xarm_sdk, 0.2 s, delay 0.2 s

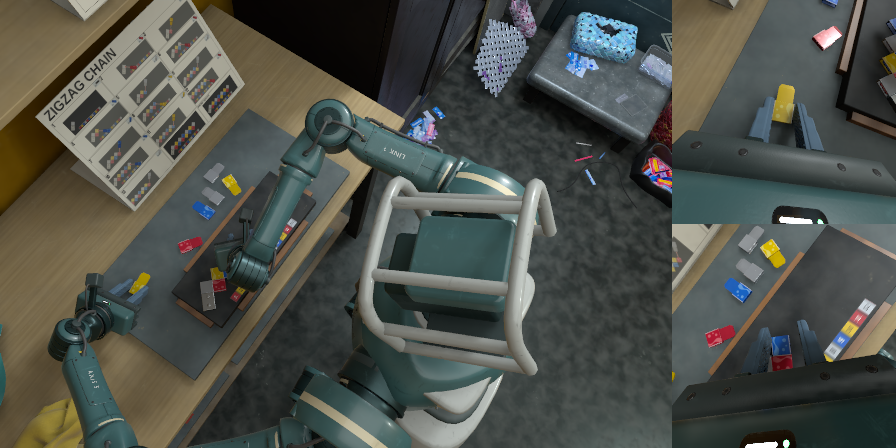R 439 1 69, 46 -41 -78, -66 -75 0, 35. L 563 212 32, 13 -69 -71, -98 -18 0, 26. Base. Camera 92 278 1229, 16 -34 -93, -83 -56 6
right.set_servo_cartesian([438.9, 1.3, 69.5, -179.8, -38.4, -41.8])
right.set_gripper_position(268)
left.set_servo_cartesian([563.2, 212.3, 31.9, -179.7, -44.9, -80.1])
left.set_gripper_position(203)
base.move(0.0, 0.0, 0.0)

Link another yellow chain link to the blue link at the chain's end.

right.set_servo_cartesian([430.6, -81.1, 86.2, -179.7, -31.0, -22.0])
left.set_servo_cartesian([563.4, 212.1, 32.6, -179.7, -44.9, -80.1])
left.set_gripper_position(180)
base.move(0.0, -0.1, 0.0)
